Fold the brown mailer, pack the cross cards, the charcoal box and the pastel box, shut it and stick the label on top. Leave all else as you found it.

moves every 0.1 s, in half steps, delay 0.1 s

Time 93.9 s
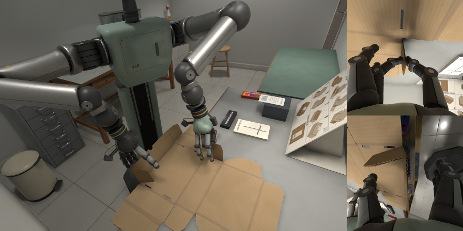C535 R457639373533594493419532550126t500424645i523573647m500574647r477574647e362549371 L527635386531593481552500585000t500505643i523436648m500490642r477433647e552529440

R527500511529498525500
R525500513530498523500 L500498504
R523500513530498523500
R525502513527498525500
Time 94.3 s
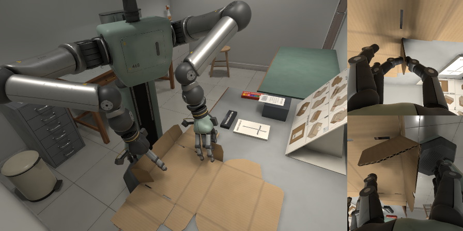C535 R462639375515598515415505553126t500424645i523574647m500574647r477574647e380544364 L527636386531593481552500585000t500505643i523436648m500490642r477433647e552529439

R531506514525498527500
R537512514523498527500
R535518514517500524500
R519524510508500515500
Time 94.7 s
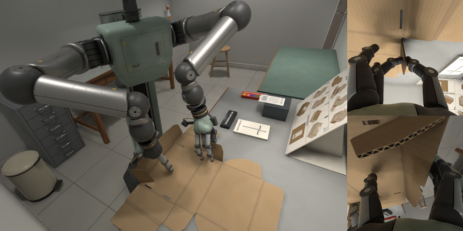C535 R469641378496594533416479551126t500424645i523574647m500574647r477574647e401544360 L527636386531593481552500585000t500505643i523436648m500490642r477433647e552529439

R505526507
R498526504t500501500
R496524504t500502499
hold
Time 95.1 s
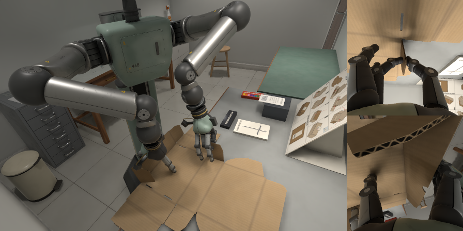C535 R470643378496594533417478551126t500424645i523574647m500574647r477574647e407546360 L527636386531593481552500585000t500506643i523436648m500490642r477433647e552529439

Rt500503499
Rt500503500
Rt500502502
Rt500503504 L496492502500502502500
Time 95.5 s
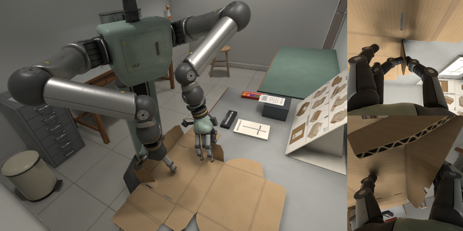C535 R471643378497594533416479551126t500425643i523574647m500574647r477574647e406546360 L527636386531593481552500585000t500506643i523436648m500490642r477433647e552529439

Rt500504504 L479488506505504509500
L463486510510506517500
Rt500505503 L456492517514506522500
Rt500503502 L457500523517502526500
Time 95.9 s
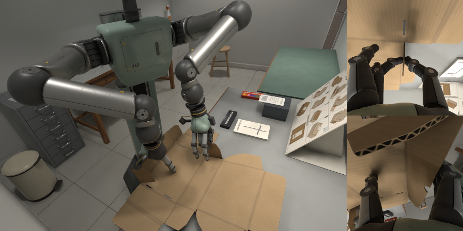C535 R471643378497595532416480551126t500427646i523574647m500574647r477574647e405546360 L523635387523596485554500584000t500506643i523436648m500490642r477433647e553529440

Rt500498499 L457508525519500530500
Rt500493496 L463514522519500528500
Rt500492495 L476512513512502517500
hold
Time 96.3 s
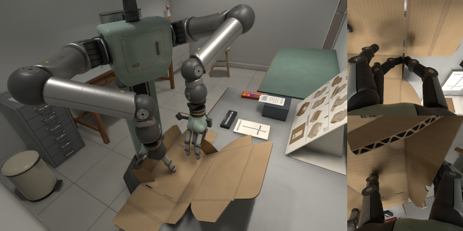C535 R471643379497595533416479551126t500427646i523574647m500574647r477574647e405546360 L515636392505600497555500584000t500505643i523436648m500490642r477433647e557533442

Rt500493497 L494504503
hold
Lt500501501i500495500r500505500
Lt500502502r500516503
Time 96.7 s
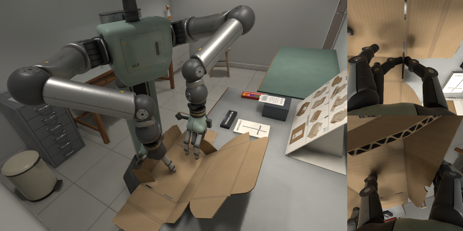C535 R470643379496594533416479551126t500425646i523574647m500574647r477574647e405546360 L515637392504600498555500584000t500505643i523436648m500490642r477433647e558534442

Lt500502502i500495499r500516503
Li500494499r500516502
Lt500495499r500516501
Lt500490496r500516500
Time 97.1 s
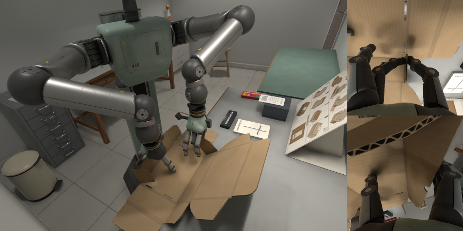C535 R470643379496594533416479551126t500424646i523574647m500574647r477574647e405546360 L515637392504600498555500583000t500512646i523427647m500495640r477451650e558534442

Lt500486493r500516499
Lt500483491r500516499
Lt500481489r500515498
Lt500480488r500515497
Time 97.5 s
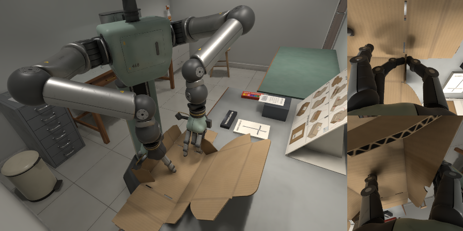C535 R470643379496594533416479551126t500424646i523574647m500574647r477574647e405546360 L515637392504600498555500583000t500509645i523426647m500494640r477470649e558534442

hold
hold
hold
L489508507495500489500
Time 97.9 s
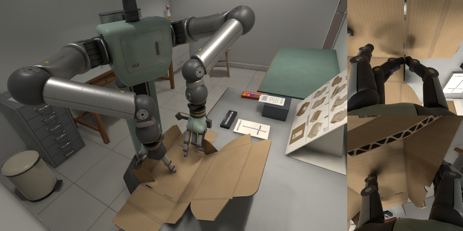C535 R470643379496594533416479551126t500424646i523574647m500574647r477574647e405546360 L515637392504600498555500584000t500507643i523426647m500492640r477482646e558534442

L485514510491500475500
L483520512489500471500
L483522510487498470500e434496460
Re530502501 L485526510487498470500e422488459
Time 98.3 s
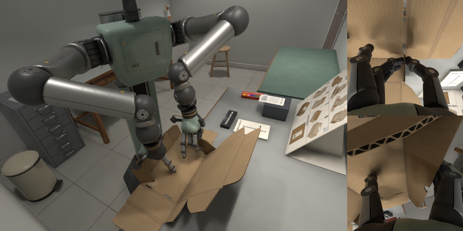C535 R470643379496594533416479551126t500424645i523574647m500574647r477574647e406546360 L512639393520598491554496584000t500507643i523426647m500492640r477483646e551533437

L487528509485500470500e408490457
L491532509485500470500e408506459
L495532507485498472500
L500524504490498483500t500500501r500514494
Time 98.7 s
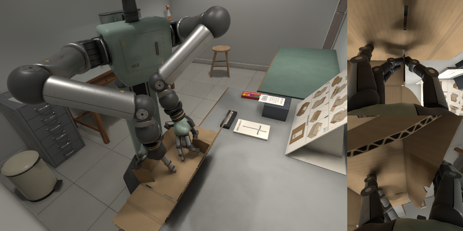C535 R470643379496594533416479550126t500423645i523574647m500574647r477574647e406545360 L509643395541589481552494585000t500506642i523425647m500491640r477483646e533531429

Rt500496498 L504520500499500494500t500501502i500502500
Lt500500503r500514494
Lt500496501i500503500r500513493
Lt500491499i500506502r500513493
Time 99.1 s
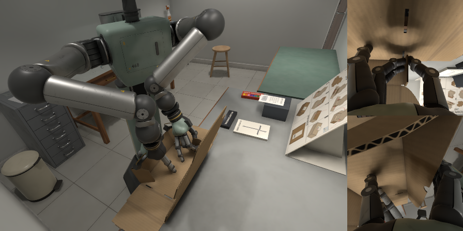C535 R470643379496594533416479551126t500423645i523574647m500574647r477574647e406545360 L509644395544587476552497585000t500512646i523424645m500497639r477495641e528532427

Lt500485495i500507503r500513493
L504512500506498499500
L506500499511498509500
L508486497517500524500t500492494i500501501
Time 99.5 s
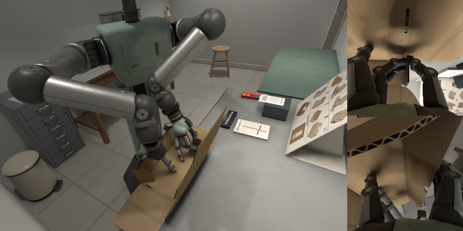C535 R470643379496594533416479550126t500423645i523574647m500574647r477574647e406546360 L509644395542588477552497585000t500512647i523426646m500497638r477497641e529532427

L513478493519500530500t500490492
L515480494520500533500t500489491
L513484495520500533500t500483489
L511484493520498535500t500477486
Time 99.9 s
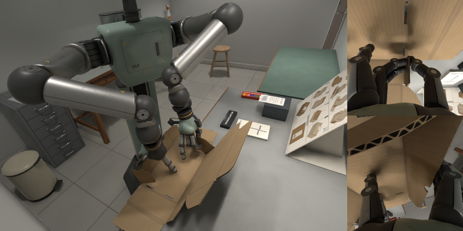C535 R471644379496594533416479550126t500422645i523574647m500574647r477574647e406545360 L512640393522597491553496585000t500514645i523427647m500499638r477498640e545530434

L511484493520498535500t500476487
L513486493518500532500
Rt500498498 L515488492518500532500e526510517
Rt500497498 L515488492519498530500
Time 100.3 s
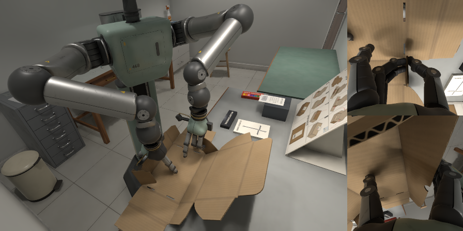C535 R471644379496594533416479550126t500420643i523574647m500574647r477574647e406545360 L514638392497600505554497584000t500511644i523427647m500497638r477498640e556532441

Rt500497498 L511490493512498519500
Rt500497498
Rt500497498
Rt500496498
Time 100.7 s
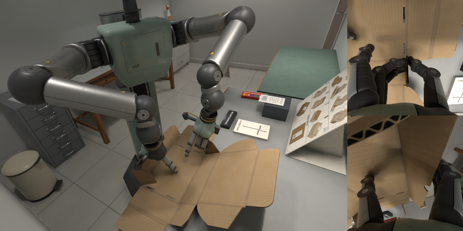C535 R471644379496594533416479550126t500418642i523574647m500574647r477574647e406546360 L516637391485598513554497584000t500511644i523427647m500496638r477498640e558534442

Rt500496497 Lt500499500m500490505r500490505
Rt500495497 Lt500499500m500490503r500490503
Rt500496497 Lt500501500m500489503r500490503
Rt500496497 Lt500501500m500491501r500491501
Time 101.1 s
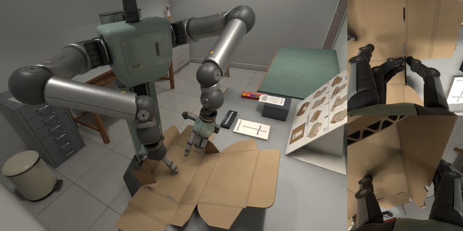C535 R470644379496594533416478550126t500416640i523574647m500574647r477574647e406546360 L516636391485598513554497584004t500511644i523427647m500489641r477491643e558534442

Rt500496496 Lm500490501r500490501
Rt500495496 Lm500490501r500490501
Rt500495496 Lt500499500m500492501r500490501
Rt500495496 Lm500495500r500490501
